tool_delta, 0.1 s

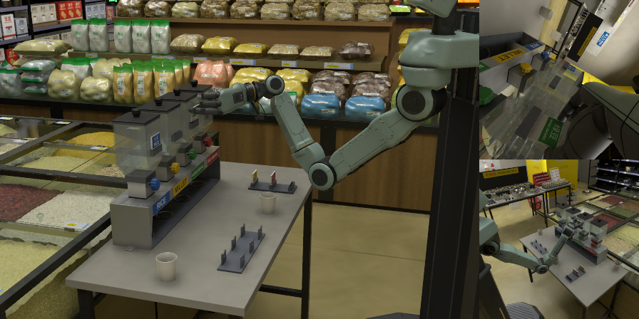R -143 452 1899, -94 16 30, -30 0 -95, 31, tips 19 22 148, 19 89 150, 8 54 76, -13 52 68. Base. Camera 1512, 0 32 95, 100 1 0

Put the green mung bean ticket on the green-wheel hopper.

R507500501500501501485t500513498i502487498m500500500r500500500 B500500500
